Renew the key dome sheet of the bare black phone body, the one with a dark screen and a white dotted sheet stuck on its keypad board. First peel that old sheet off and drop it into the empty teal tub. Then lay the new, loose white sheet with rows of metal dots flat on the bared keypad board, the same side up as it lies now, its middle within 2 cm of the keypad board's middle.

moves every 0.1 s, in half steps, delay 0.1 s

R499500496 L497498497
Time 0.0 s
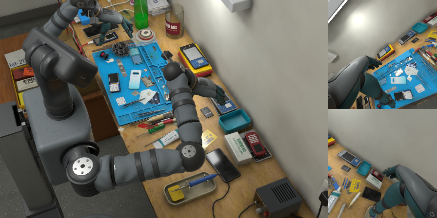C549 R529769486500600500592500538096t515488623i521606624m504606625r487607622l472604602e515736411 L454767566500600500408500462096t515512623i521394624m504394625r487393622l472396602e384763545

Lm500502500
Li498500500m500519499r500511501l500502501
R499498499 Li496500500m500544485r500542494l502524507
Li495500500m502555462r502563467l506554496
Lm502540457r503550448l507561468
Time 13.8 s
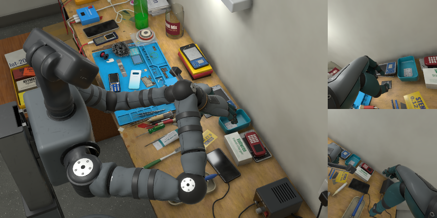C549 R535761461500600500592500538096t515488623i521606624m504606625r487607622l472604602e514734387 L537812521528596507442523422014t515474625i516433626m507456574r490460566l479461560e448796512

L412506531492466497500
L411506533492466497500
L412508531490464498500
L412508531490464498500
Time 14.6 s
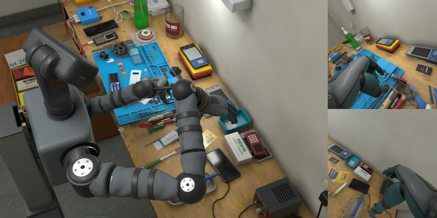C549 R535761461500600500592500538096t515488623i521606624m504606625r487607622l472604602e514734387 L499814535530595509491512401015t515474625i516433626m507456574r490460566l478461560e425805512

L412508531492466500500e454506494
L412508531493466498500e454506491
L414510530492464497500e454504488
L414516527492466497500e454504485
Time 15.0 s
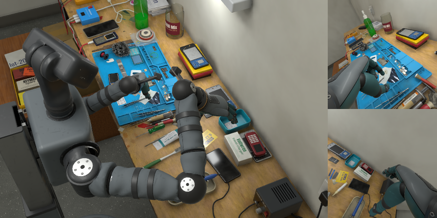C549 R535761461500600500592500538096t515488623i521606624m504606625r487607622l472604602e514734388 L480816543530595510517505402015t515474625i516433626m507456574r490460566l478461560e414807510

L417526524493470498500e444502480
L421536523493476498500e439498477
L428544519496486498500
L436548515
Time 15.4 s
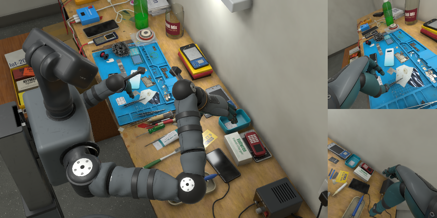C549 R535761461500600500592500538096t515488623i521606624m504606625r487607622l472604602e514734388 L462823548530595510537498407015t515474625i516433626m507456574r490460566l478461560e400807506

L454538509
L474526504
L489514502
hold
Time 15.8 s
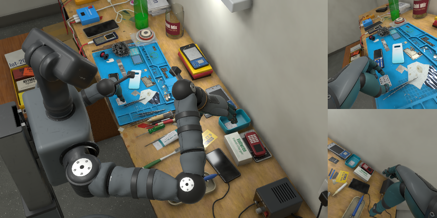C549 R535761461500600500592500538096t515488623i521606624m504606625r487607622l472604602e514734388 L454830550530595510538498407015t515474625i516433626m507456574r490460566l478461560e388805501

hold
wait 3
L500500497
hold
hold
